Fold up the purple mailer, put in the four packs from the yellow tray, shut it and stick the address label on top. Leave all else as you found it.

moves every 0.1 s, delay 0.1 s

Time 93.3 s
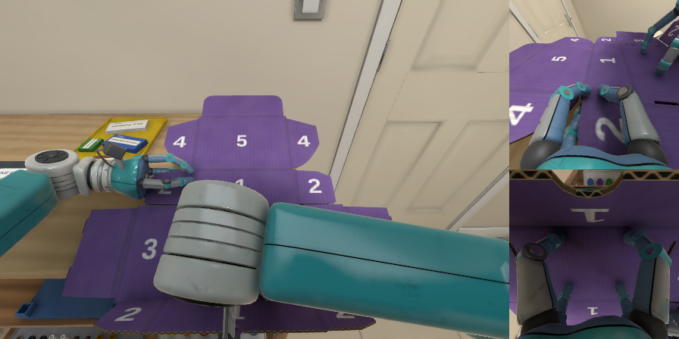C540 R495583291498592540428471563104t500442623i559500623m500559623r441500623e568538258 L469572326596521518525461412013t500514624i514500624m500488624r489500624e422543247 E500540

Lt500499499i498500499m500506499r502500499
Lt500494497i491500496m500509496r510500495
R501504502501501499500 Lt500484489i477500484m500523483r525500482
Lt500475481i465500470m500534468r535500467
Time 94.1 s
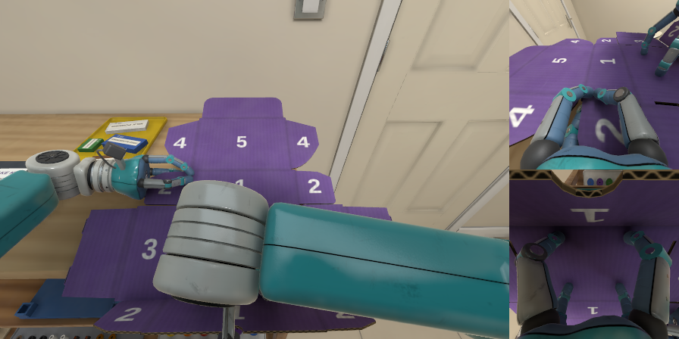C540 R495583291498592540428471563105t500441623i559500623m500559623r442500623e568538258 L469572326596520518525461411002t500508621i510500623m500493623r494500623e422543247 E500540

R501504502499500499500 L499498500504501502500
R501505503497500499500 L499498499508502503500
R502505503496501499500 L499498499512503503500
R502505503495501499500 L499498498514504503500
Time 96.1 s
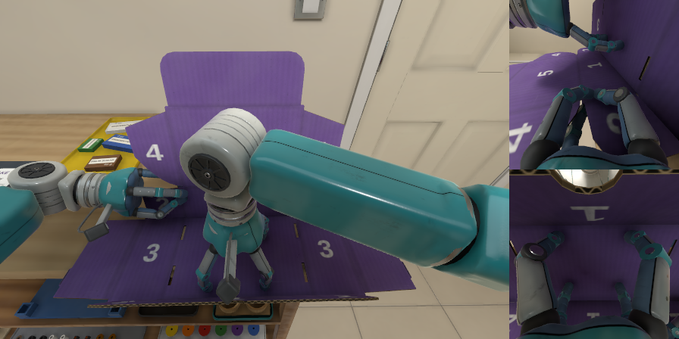C540 R495584292499600501428499569104t500441623i560500623m500558623r442500623e562534263 L469573316597520513496567426001t500508621i508500621m500493622r494500623e421546239 E500540

Ri496500501m500501500
Rr498500501
R503504501i497500501m500499500r501500501
R506492505499501500500i496500500m500500499r499500500
R513479508499502504500t500503500i495500500m500497500r502500500
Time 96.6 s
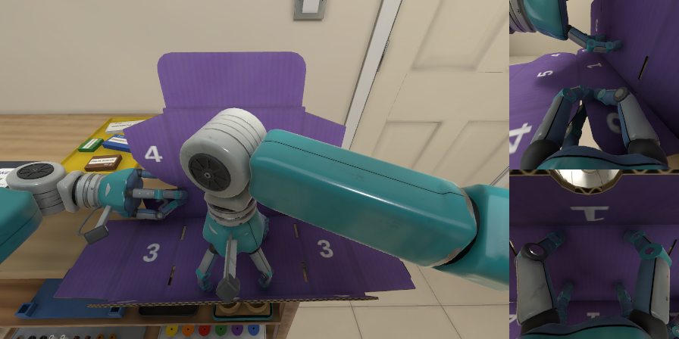C540 R495584292499600501428498569104t500442623i560500623m500559623r442500623e562534263 L469573315597520513496568427001t500508621i508500621m500493622r494500623e421546238 E500540

R524477507501502513500t500507501i491500501m500490501r510500501
R537486505502503519500t500519500i476500500m500474500r527500499
R544493504502503521500t500503500i498500500m500497500r503500500
R543496503502503522500t500499499i500500499m500501499r499500499 Lt500478484i467499470m500535464r536499462
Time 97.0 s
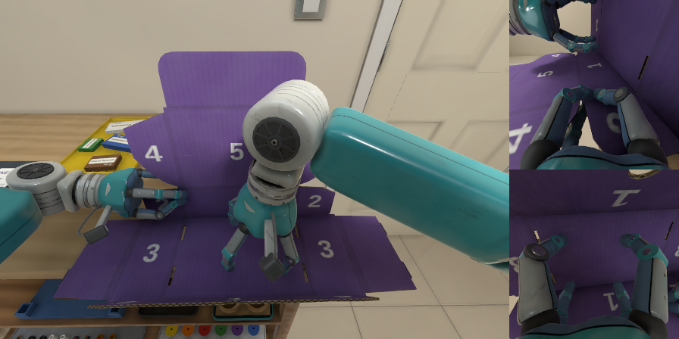C540 R506577295482598502432486572087t500449624i550500624m500549624r451500624e578537259 L469573315597520513496568427001t500508621i508500621m500493622r494500623e421546238 E500540

R543496503502503522500t500495499m500508499
R543496503502503522500t500500499i500500499m500501499r499500499
R542496503502503522500t500502500i499500500
R541497504502504522500t500508500i487500499m500486499r514500499
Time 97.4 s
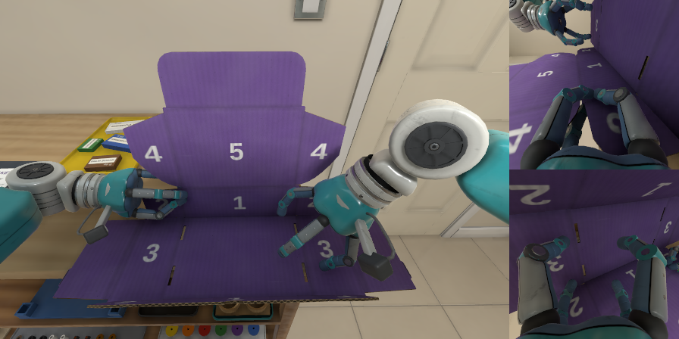C540 R524575297451587507444462574087t500449623i549500623m500549623r451500623e602539244 L469573315597520513496568427001t500508621i508500621m500493622r494500623e420546238 E500540

R537498506502504521500t500504500i497500500m500497500r503500500
R532498510502503521500t500507500i491500500m500491500r509500500 Li467499470m499535464r536499462
R525499515502503520500t500517497i479500495m500479495r521500495 Li467499470m499535464r536499462
R518501519502503520500t500505500i497500500m500497500r503500500 Li467499470m499535464r536499462
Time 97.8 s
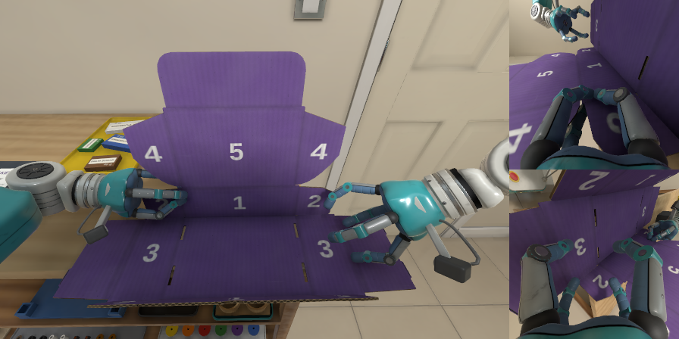C540 R540573300426566512463445575074t500455623i542500623m500542623r458500623e614537230 L469573315597520513496568427001t500508621i508500621m500493622r494500623e420546238 E500540

R510502523502503519500t500502500i498500500m500498500r501500500 Li467499470r536499462
R502503525502503518500t500498501i506500502m500506502r493500502 Li467499470r536499462
R491504525502502517500r497500501 Lt500479484i467499470r536499462
R481504522502502515500t500501501 Li467498470m499535463r536499462
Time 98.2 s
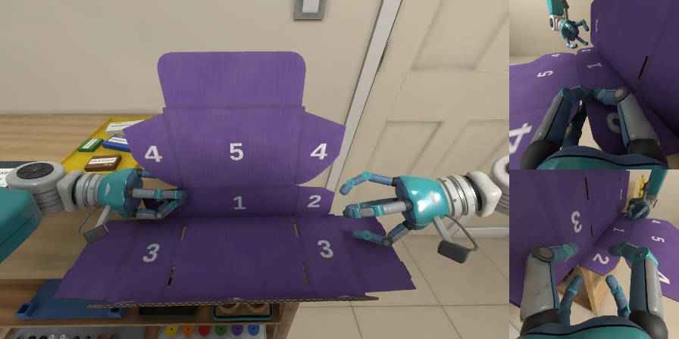C540 R545574310411542518484435574060t500462622i535500623m500535622r464500622e610540231 L469573315597520513495568427001t500508621i508500621m500493622r494500623e420546238 E500540

R472503512501502509500 Li467498471m499535464r536499462
R469502499500501503500 Li467498471m499535464r536499462
R481498484 Li467498471m499536464r536499462
R496496472 Li467498471m499536464r537499462
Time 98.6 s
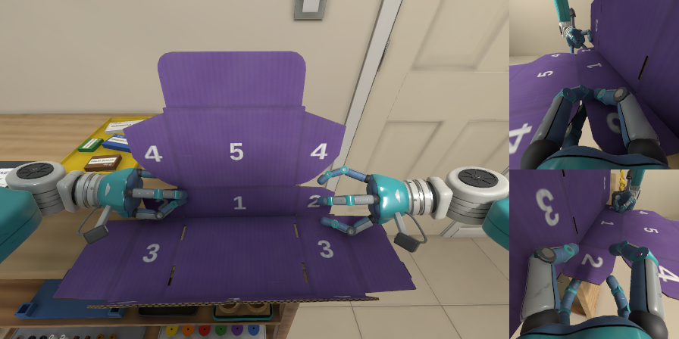C540 R535575316406527520496432573060t500463623i536500623m500536623r463500623e599543236 L469573315597520513496568427001t500508621i508500621m500493622r494500623e421546238 E500540

R498495469 Li467498471m499536464r537499462
R491495471 L499504499i467498471m499536464r537498462
R483496475 Lt500479485i467498471m499536463r537498461
R478497480 Li467498471m499536463r537498461
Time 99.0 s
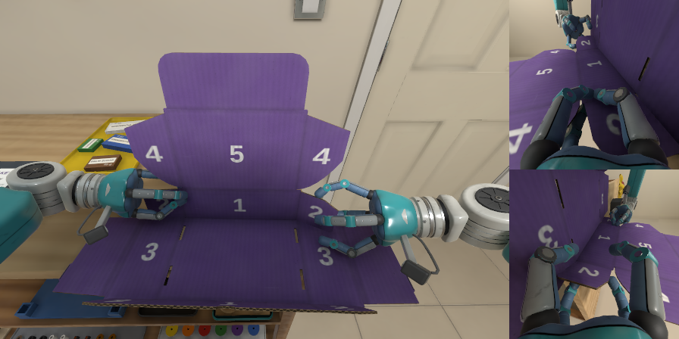C540 R532574304406528521496432573063t500463623i536500623m500540623r463500623e601545224 L469573315597520512495568427001t500508621i508500622m500493622r494500623e420546238 E500540

R474498486m500496500 Li467498471m499536463r537498461
R471498492m500498500 Li467498471m499536463r537498461
R470499499r502500500 Li467498471m499536463r537498461
R471500506r503500500 Li467498471m499536463r537498461
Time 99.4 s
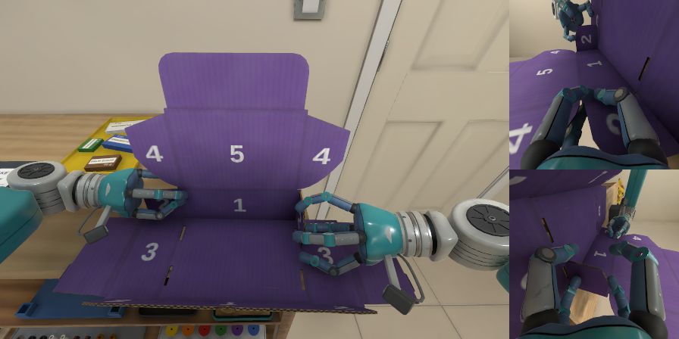C540 R521573297406528521496432573061t500463623i536500623m500538623r461500623e597547219 L469573315597520512495568427001t500508621i508500622m500493622r494500623e420546238 E500540

R474501514r503500500 Li467498471m499536463r537498461
R478501517 Li467498471m499536463r537498461
R487501512 Li467498471m499536463r537498461
Li467498471m499536463r537498461
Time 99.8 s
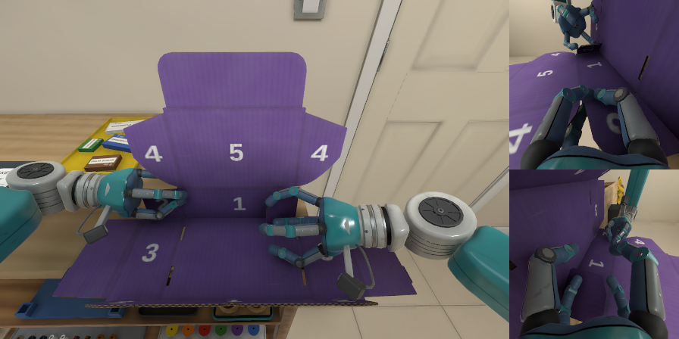C540 R510574302406528520496432574060t500463623i536500623m500536623r464500623e590548226 L469573315597520513495568427001t500508621i508500622m500493622r494500623e420546238 E500540

R500499501 Li467498471m499536463r537498461
Li467498471m499536463r537498461
Rr499500500 Li467498471m499536462r537498460
Li467498471m499536462r537498460
Rr498500500 Li467498471m499536462r537498460
Li467498471m499536462r537498460
R500499500 Li467498471m499536462r537498460
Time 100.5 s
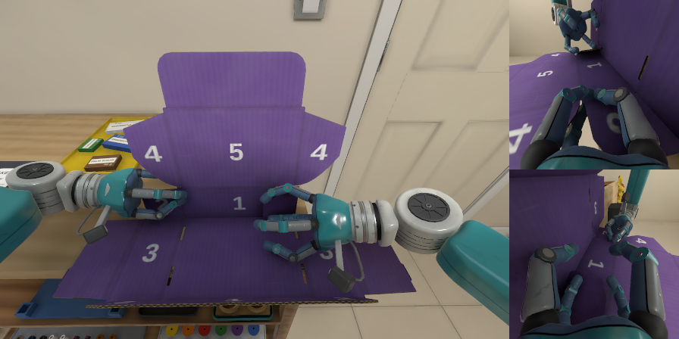C540 R509574303406528520496432574060t500463623i536500623m500536623r465500623e589548227 L469573315597520513495568427001t500508621i508500622m500493622r494500623e420546238 E500540

Rr498500501 Li467498471m499536462r537498460
Rr498500501 Li467498471m499536462r537498460
R500500501 Li467498471m499536462r537498460
Rr498500500 Li467498472m499536462r537498460
Rr498500500 Lt499480486i467497472m499536462r537498460
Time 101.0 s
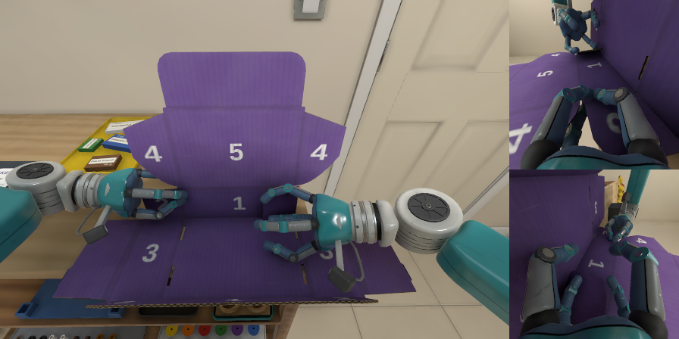C540 R509574303406528521496432574060t500463623i536500623m500536623r464500624e589548227 L469573315597520513495568427001t500508621i508500622m500493622r494500623e420546238 E500540

Lt499480486i467497472m499536462r537498460
Lt499480486i468497472m499536462r537498460
R500490500r498500500 Lt499480486i468497472m499536462r537498460
R500473501 Lt499480486i468497472m499536462r537498460
R503462496500499500500i501500500m500501500r498500500 Lt499480486i468497472m499536462r537498460
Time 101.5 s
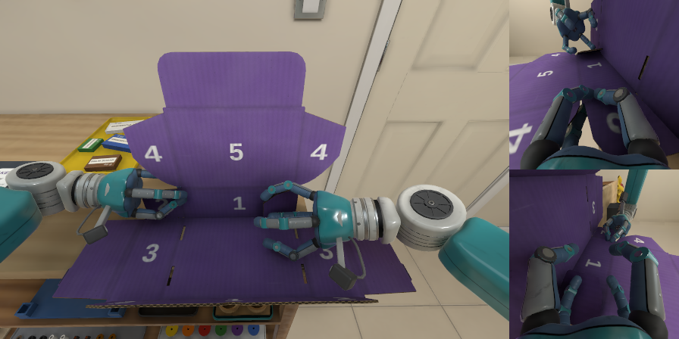C540 R509571303406528521496432574060t500463623i536500623m500536623r463500623e590548227 L469573315597520513495568427001t500508621i508500622m500493622r494500623e420546238 E500540

R509459487500497500500 Lt499480486i468497472m499536462r537498460
R517468474500495500500t500498500i503500500m500502500r497500500 Lt499480486i468497472m499536462r537498460
R527485459500492500500m500502500r498500500 Lt499480486i468497472m499536462r537498460
R533496450500490501500t500497500i503500500m500503500r498500500 Lt499480486i468497472m499536462r537498460
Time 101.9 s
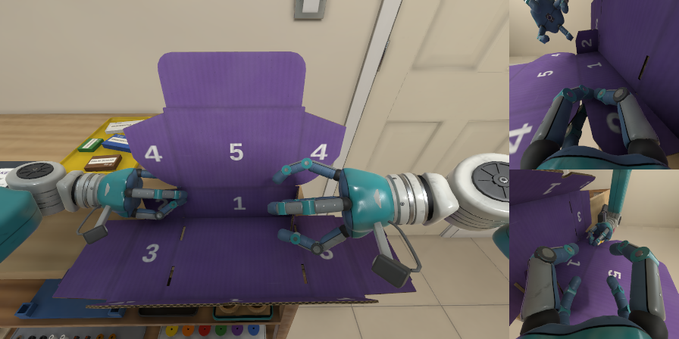C540 R514556295405528515492432573062t500462623i538500623m500537623r461500623e598546224 L469573315597520513495568427001t500508621i508500622m500493622r494500623e420546238 E500540

R534498447500490501500 Lt499480486i468497472m499536461r537498459
R532502452500490501500t500497500i503500500m500503500r498500500 Lt499480486i468497472m499536461r537498459
R529508461500491501500 Lt499480486i468497472m499536461r537498459
R520518480500494500500m500502500 Lt499480486i468497472m499536461r537498459
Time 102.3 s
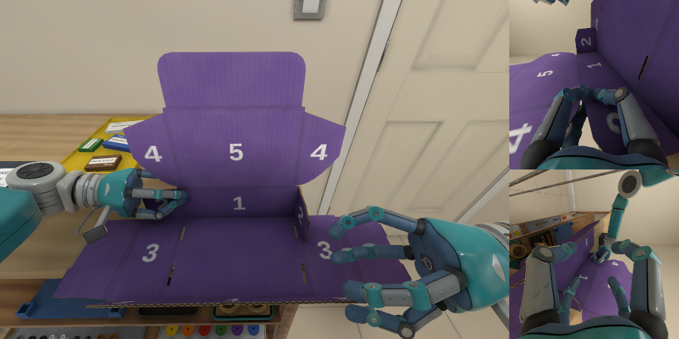C540 R529557273404528501481432571067t500459623i540500623m500540623r459500623e612540209 L469573315597520513495568427001t500508621i508500622m500493622r494500623e420546238 E500540

R509530502500497500500 Lt499480486i468497472m499536461r537498459
R501535517 Lt499480486i468497472m499536461r537498459
R499534520 Lt499480486i468497472m499536461r537498459
R502521523 Lt499480486i468497472m499536461r537498459
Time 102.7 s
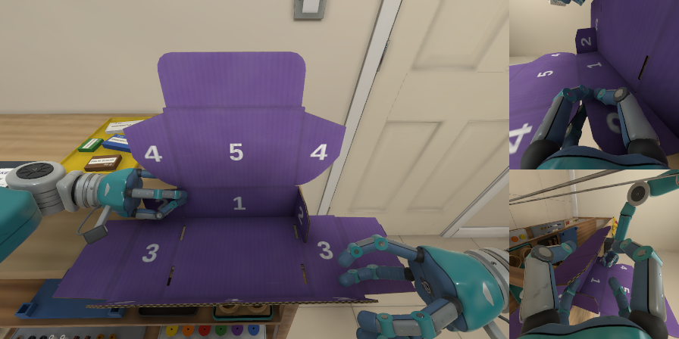C540 R533570274404527497479432570070t500458623i541500623m500541623r458500623e611541208 L469573315597520513495568427001t500508621i508500622m500493622r494500623e420546238 E500540

R506501531 Lt499480486i468497472m499536461r537498459
R503488534 Lt499480486i468497472m499536461r537498459
R496487530 Li468497473m499536461r537498459
R488489524 Lt499480486i468497473m499536461r537498459
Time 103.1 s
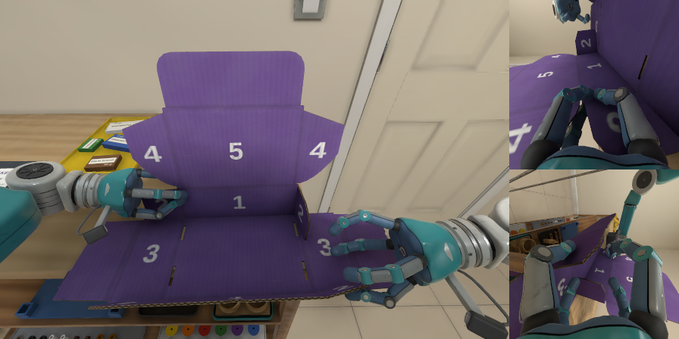C540 R534571287404527497479432570071t500457623i541500623m500541623r458500623e609542219 L469573315597520513495568427001t500508622i508500622m500493622r494500622e420546238 E500540

R481491519 Lt499480486i468497473m499536461r537498459
R477493514t500503499 Lt499480486i468497473m499536461r537498459
R474495509 Lt499480486i468497473m499536461r537498459
R473498503t500504499 Lt499480486i468497473m499536461r537498459
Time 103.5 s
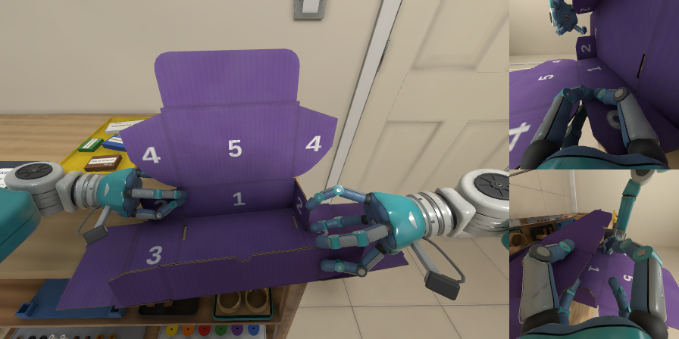C540 R526568294404527497478432570072t500456623i541500623m500541623r458500623e605543228 L469573315597520514496568427002t500508622i508500622m500493622r495500622e420546238 E500540

R473500497t500504500 Lt499480486i468497473m499536461r537498459
R474503491 Lt499480486i468497473m498536461r537498459
R477505486 Lt499480486i468497473m498536461r537498459
R485504487 Lt499480486i468497473m498536461r537498459
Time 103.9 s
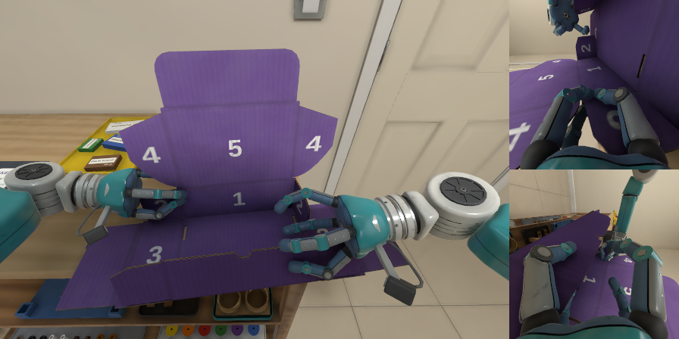C540 R514569292404527497478432570069t500459623i541500623m500541623r458500623e599545229 L469573315597520514496568427002t500508622i508500622m500493622r495500622e420546238 E500540

R493502493 Lt499480486i468497473m498536461r537498459
Lt499480486i468497473m498536461r537498460
R499503498 Lt499480486i469497473m498536461r537498460
R500493499t500499500 Lt499480486i469497473m498536461r537498460
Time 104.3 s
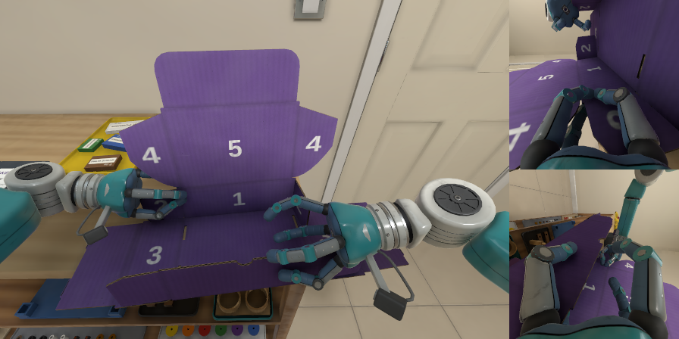C540 R511569289404529497477432570068t500460623i541500623m500541623r458500623e598545228 L469573315597520514496568427002t500508622i508500622m500493622r495500622e420546238 E500540

R500477499 Lt499480486i469497473m498536461r537498460
R506465497500503502500t500498500i502500500m500502500r499500500 Lt499480486i469497473m498536461r537498459
R518464491500509501500t500498500 Lt499480486i469497473m498536461r537498459
R531474482500517500500t500495500i504500500m500504500r496500500 Lt499480486i469497473m498536461r537498459
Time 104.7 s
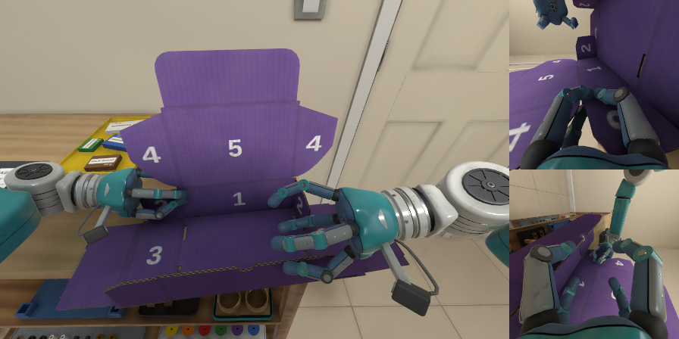C540 R514558288404528501481432571070t500458623i542500623m500542623r458500623e601545226 L469573315597520514496568427002t500508622i508500622m500493622r495500622e421546238 E500540

R542489474500523499500t500496500 Lt499480486i469497473m498536461r537498459
R549500471500526499500t500495500i505500500m500505500r495500500e514484416 Lt499480486i469497474m498536461r537498460
R551507471499527499500e504477414 Lt499480486i469497474m498536461r537498460
R548516474499523499500t500497500i503500500r496500500e498475427 Lt499480486i469497474m498536461r537498460
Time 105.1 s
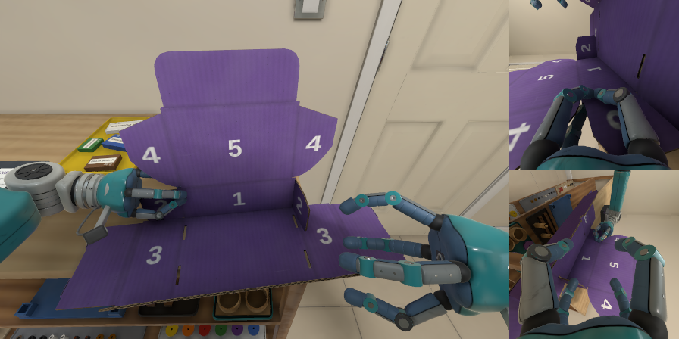C540 R533555278411530534505433574079t500453623i546500623m500546623r454500623e610540198 L469573315597520514496568427002t500508622i508500622m500493622r495500622e420546238 E500540

R544527478500516499500i502500500m500502500e494479448 Lt499480486i469497474m498536461r537498460
R536533484500509500500 Lt499480486i469497474m498536461r537498460
R527535490500504500500 Lt499480486i469497474m498536461r537498460
R519531495 Lt499480486i469497474m498536461r537498460
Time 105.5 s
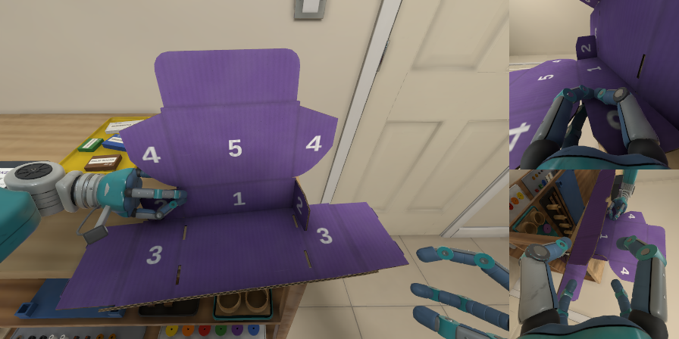C540 R551567270420531552520433571084t500451623i548500623m500548623r451500623e609531174 L469573315597521514496568427002t500508622i508500622m500493622r495500622e420546238 E500540

R513524497 Lt499480486i469497474m498536461r537498460
R509516498 Lt499480486i469497474m498536461r537498460
Lt499480486i469497474m498536461r537498460
Lt499480486i469497474m498536461r537497460
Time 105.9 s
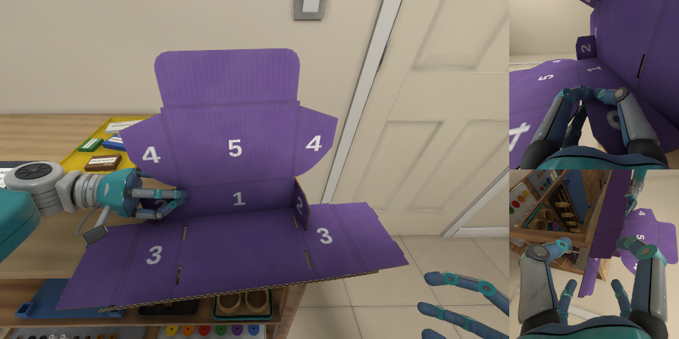C540 R557577268421531552521433571084t500451623i548500623m500548623r451500623e606532174 L469573315597521514496568427002t500508622i508500622m500493622r495500622e420546238 E500540

Lt499480486i469497474m498536461r537497460
Lt499480486i469497474m498536461r537497460
R498499503500496500500t500503500i496500500m500496500r504500500 L501505499t499480486i469497474m498536461r537497460
R494498510500488501500t500507500i490500500m500490500r510500500 L501507499t499480486i469497474m498536461r537497460
R492497516500483501500t500503500i495500500m500495500r504500500 L501508499500502501500t499480486i469497474m498536461r537497460
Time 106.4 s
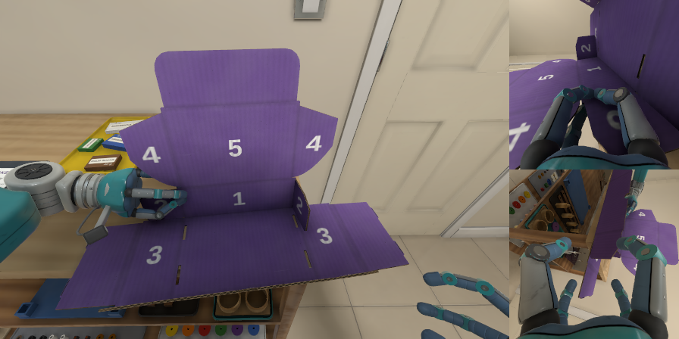C540 R556577269419531550519433571083t500452623i548500623m500548623r451500623e607532175 L469573316597520514496568427002t500508622i508500622m500493622r495500622e421546238 E500540

R492496518500481501500i501500500m500501500r500500499 L501508499499503502500t499480486i469497474m498537461r537497460
R491496517500481501500t500499500i502500500m500502500r498500500 L501508499499504502500t500476480i466500468m500535467r535500465
R491496517500482501500r499500500 L501508499499505502500
R491496517500482501500t500503500i495500500m500495500r505500500 L501508499500505502500
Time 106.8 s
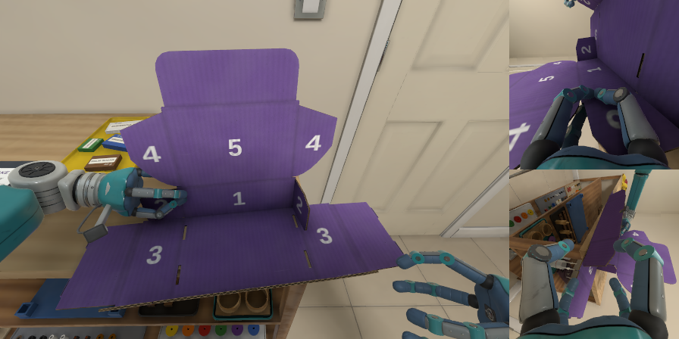C540 R552576275408529526500432574076t500455623i544500623m500544623r455500623e614536194 L469573316597520511494568427002t500508622i508500622m500493622r495500622e420545240 E500540

R491496517500481501500t500508499i488500498m500488498r512500498
R488497517500482501500t500504500i495500500m500495500r505500500 L500507498
R482498516500483500500t500501500i501500500m500501500r499500500
R476498510500486500500
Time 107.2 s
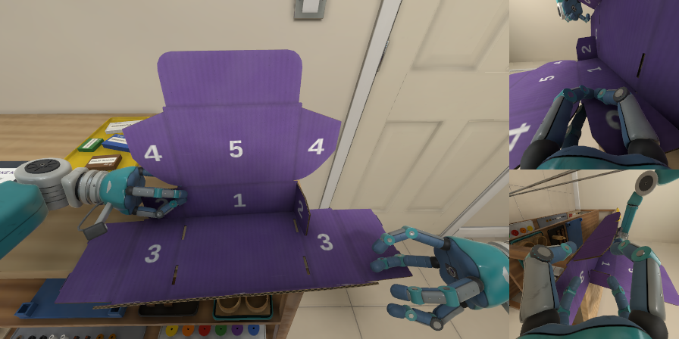C540 R548574282404528500480432571063t500460623i537500622m500537622r463500622e615539214 L469573316598519508492568427002t500508621i508500622m500493622r495500622e420544242 E500540

R472500503500493500500
R478499507
R492493521500500500500
R500490530
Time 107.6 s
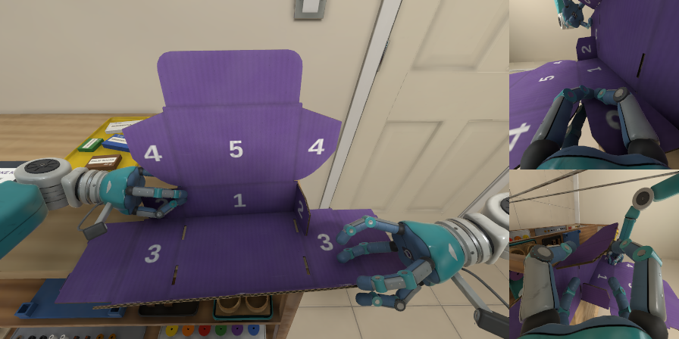C540 R537574285405528488472432568069t500459623i541500623m500541623r459500623e610541225 L469573316598519508492568427002t500508621i508500622m500493622r495500622e420544242 E500540

R497489531
R490490528
R484491524
R480492517
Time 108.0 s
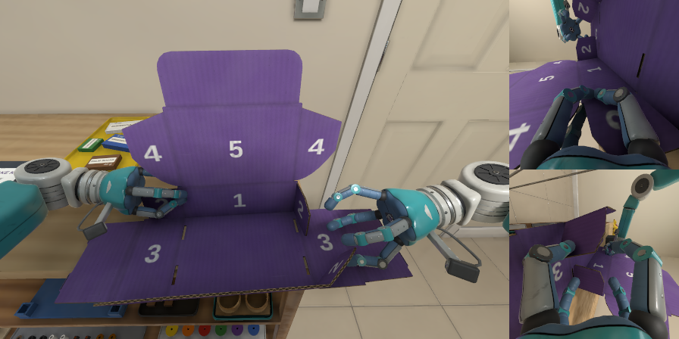C540 R535570297405527487472432568071t500457623i541500623m500541623r459500623e607540236 L469573316598520507492568427002t500508621i508500622m500493622r495500622e420544242 E500540

R476493509t500502500
R474496501
R475498495
R476500489t500502500
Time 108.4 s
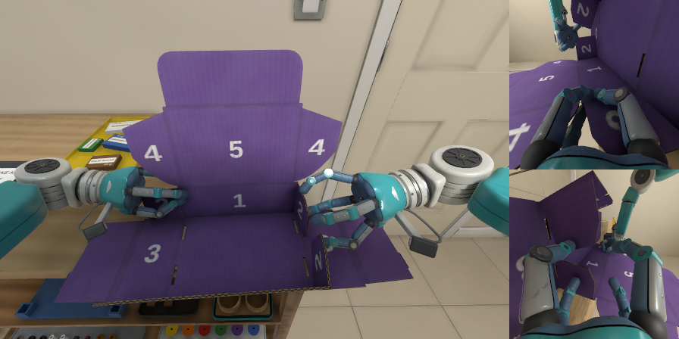C540 R525567302405527488472432568070t500458623i541500623m500541623r458500623e602540242 L469573316598520507492568427002t500508621i508500622m500493622r495500622e420544242 E500540

R478502486
R482503484
R487504484
R491503488t500499500
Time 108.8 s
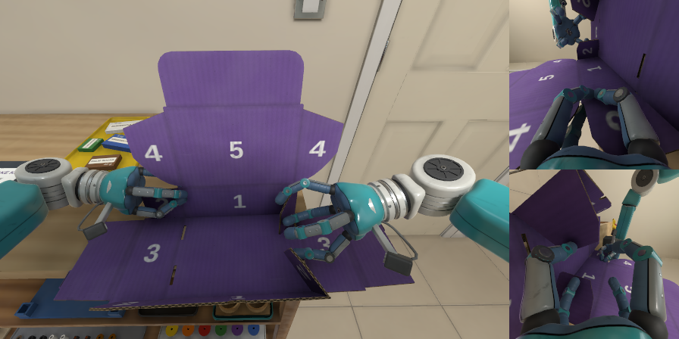C540 R516568296405527488472432568067t500460623i541500623m500541623r458500623e598543238 L469573316598519507492568428002t500508621i508500622m500493622r495500622e420544242 E500540

R496501495t500498500
Rt500498500
Rt500497500
hold
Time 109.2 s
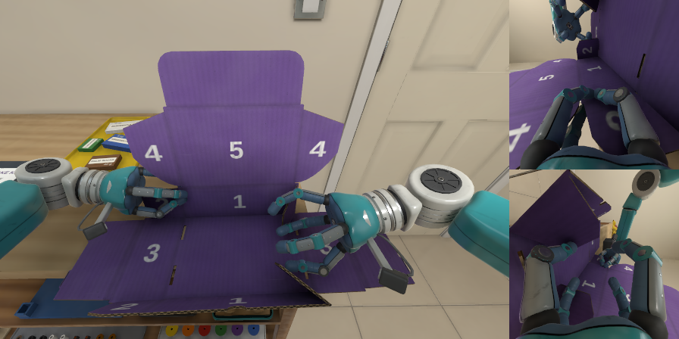C540 R514569293405527488472432568068t500460623i541500623m500541623r458500623e598544236 L469573316598519507492568428002t500508621i508500622m500493622r495500622e420544242 E500540

hold
R500481500
R502464499500501500500t500496500i502500500m500502500r498500500
R511462493500508499500t500497501e524494483
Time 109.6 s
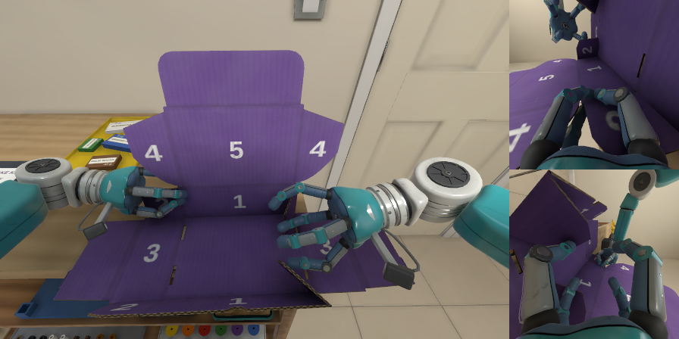C540 R514564293405527488472432568070t500458623i541500623m500541623r458500623e599543236 L469573316598519507492568428002t500508621i508500622m500493622r495500622e420544242 E500540

R523469484500515499500t500495501i504500500m500504500r496500500
R534483476500522499500t500496500
R541496471500527499500t500496500i505500500m500505500r496500500
R544503469500528499500t500499499
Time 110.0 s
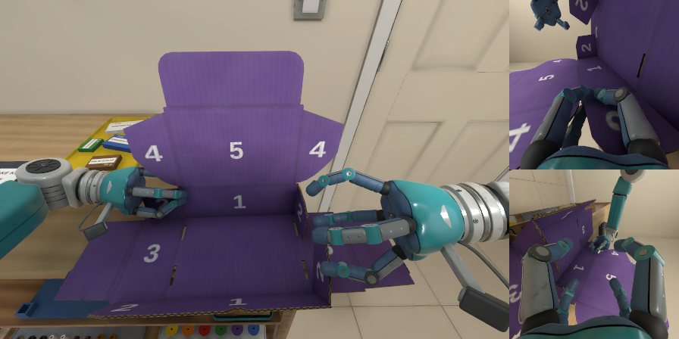C540 R526554285405530513489433573078t500453623i544500623m500544623r455500623e611541220 L469573316598519507492568427002t500508621i508500622m500493622r494500622e420544242 E500540

R545508469500527499500t500499500i504500500m500504500r497500500
R544519473500522500500e494479427
R541530478500516500500e487484446
R533536486499509500500e487492470
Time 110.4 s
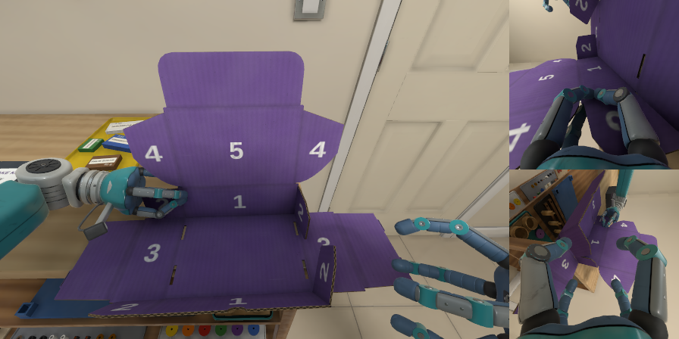C540 R546560273417530546516433572083t500452623i548500623m500548623r452500623e614532184 L469573316598520507492569428002t500508621i508500622m500493622r494500622e420544243 E500540

R524535492
R517529496
R513522497
R506512499
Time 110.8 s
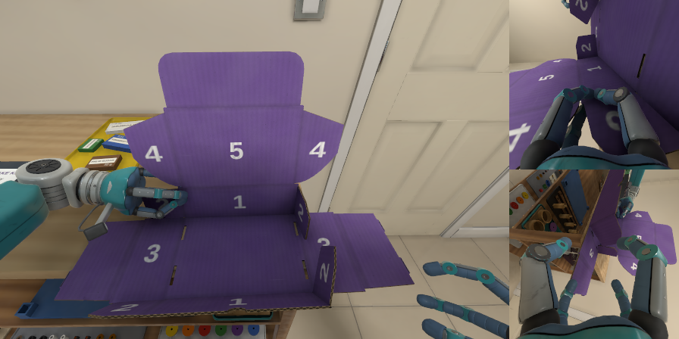C540 R557575270419531551519433572084t500451623i549500623m500549623r452500623e609531176 L469573316598519507492568428002t500508621i508500622m500493622r494500622e420544242 E500540

hold
hold
R500499500
R500501501
R499510503
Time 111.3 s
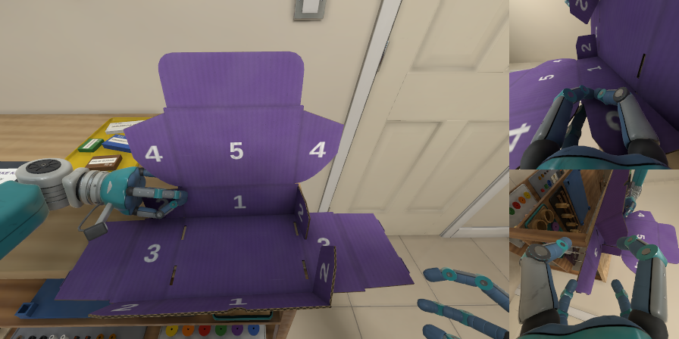C540 R558577270419531550519433572084t500451623i549500623m500549623r452500623e609532176 L469573316598519507492568428002t500508621i508500622m500493622r494500622e420544242 E500540

R497517506
R494513513
R492506519
R492502519
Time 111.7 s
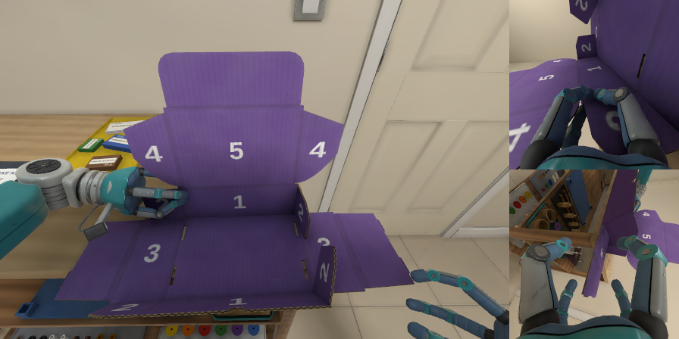C540 R556582273419531550519433572084t500451623i549500623m500549623r452500623e606535180 L469573316598520507492568428002t500508621i508500622m500493622r494500622e420544243 E500540

R493498515
R496485508501498501500
R498471502502495502500
R496466499502493503500
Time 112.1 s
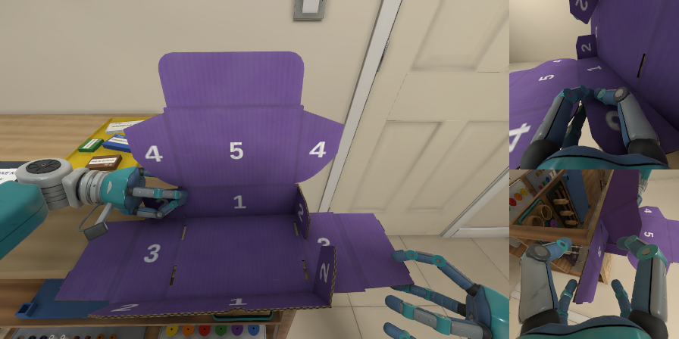C540 R554580279418530550519433571084t500451623i549500623m500549623r452500623e607537185 L469573316598519507492568428002t500508621i508500622m500493622r494500622e420544242 E500540

R493466499502492504500
R489467499502492505500
R485469498502491505500r501500501
R481472497503490505500
